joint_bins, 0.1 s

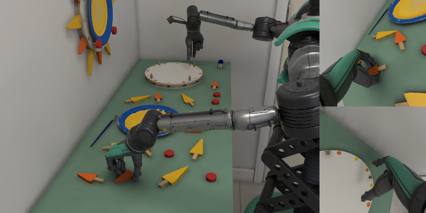R joints 77 37 -55 80 41 -112 101, 607 -281 81, -5 19 -98, 24 -95 -19, 96, tips 16 -12 123, 24 104 125, 7 106 126, -10 40 66, -21 39 60. L joints 90 100 -96 97 103 -38 -23, 451 527 15, 0 1 -100, -98 19 1, 37, tips 15 -21 125, 24 -73 126, 6 -72 125, -10 -40 66, -21 -40 59. Torso joints 191. Base. Camera 18 1131 603, 42 -78 -46, -89 -46 -3

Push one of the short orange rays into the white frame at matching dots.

128 128 128 128 128 128 128 255 128 128 128 128 128 128 128 128 128 128 128 128 128 128 128 128 128 128 128 128 128 128 72 128 129 128 128 127 128 128 128 128 128 128 128 128 128 128 128 128 128 128
